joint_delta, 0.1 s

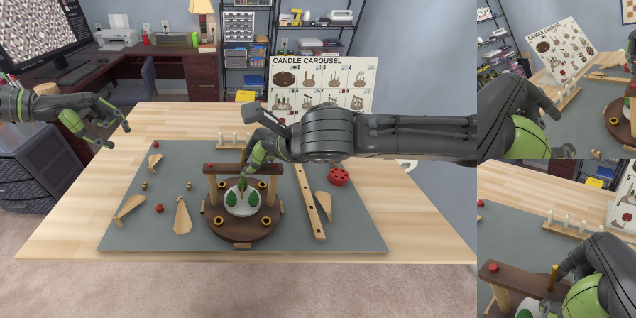R joints 103 40 -92 126 60 -65 105, 444 -13 177, 3 47 -88, 100 -1 3, 12, tips 16 28 124, 15 64 125, 7 44 63, -10 43 57, -22 42 51. L joints 68 73 -48 95 129 -63 -19, 474 269 239, -2 -55 -83, -71 59 -38, 19, tips 15 -23 124, 15 -70 126, 6 -44 74, -10 -40 66, -21 -39 59. Torso joints 424. Base. Head 0 42. Camera 106 2 500, 74 0 -67, 0 -100 0

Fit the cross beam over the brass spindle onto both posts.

R499499499500499500500499t500499500i500501500m500500500r500500500l500500500 L500500500500500500500499t500500500i500499500m500500500r500500500l499500500 B500500500
